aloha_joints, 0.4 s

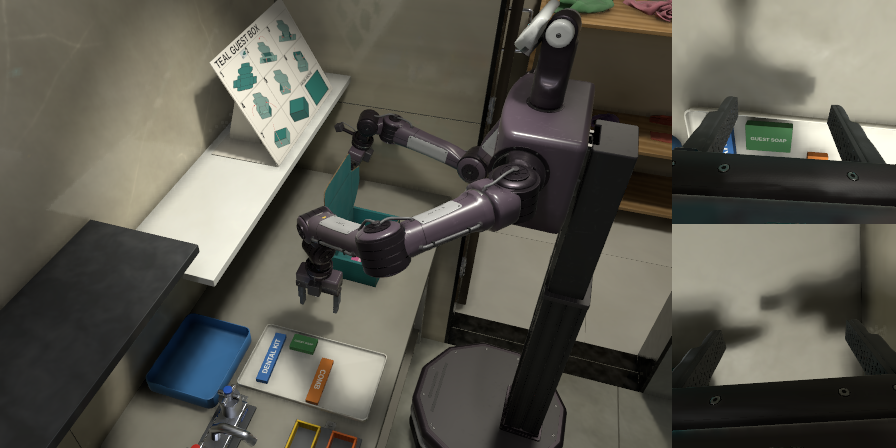R joints 22 1 12 79 -22 -85 10, 612 -270 101, 27 3 -96, 2 -100 -3, 110. L joints 85 51 -113 90 -62 -4 42, 491 291 91, 3 0 -100, -100 -5 -3, 82. Torso joints 827. Base. Camera 52 1225 1276, 29 -69 -66, -93 -37 -2
[1.489, 0.884, -1.964, 1.568, -1.086, -0.076, 0.731, 0.74, 0.384, 0.019, 0.202, 1.376, -0.384, -1.486, 0.170, 1.00, 0.827, 0.000, 0.000, 0.000]

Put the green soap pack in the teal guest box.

[1.436, 0.905, -2.013, 1.330, -1.016, 0.040, 0.520, 0.74, 0.383, 0.021, 0.200, 1.372, -0.383, -1.480, 0.170, 1.00, 0.829, 0.000, 0.000, 0.000]
